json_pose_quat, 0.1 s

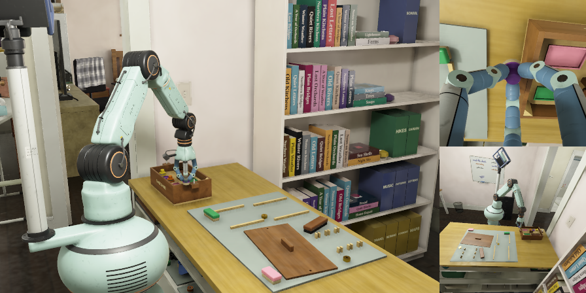R 317 -396 930, 4 -2 -100, 93 -37 4, 15, tips 0 -14 146, 14 8 147, -14 8 147. Base. Camera -1361 248 1586, 87 -41 -28, -43 -90 -1
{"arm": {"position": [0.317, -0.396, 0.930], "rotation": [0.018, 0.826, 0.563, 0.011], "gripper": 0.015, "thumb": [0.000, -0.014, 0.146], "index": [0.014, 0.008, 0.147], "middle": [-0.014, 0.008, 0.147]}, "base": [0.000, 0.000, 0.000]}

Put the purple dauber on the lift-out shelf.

{"arm": {"position": [0.370, -0.393, 0.940], "rotation": [0.023, 0.821, 0.570, 0.011], "gripper": 0.000, "thumb": [0.000, -0.006, 0.142], "index": [0.001, 0.001, 0.140], "middle": [-0.001, 0.002, 0.140]}}
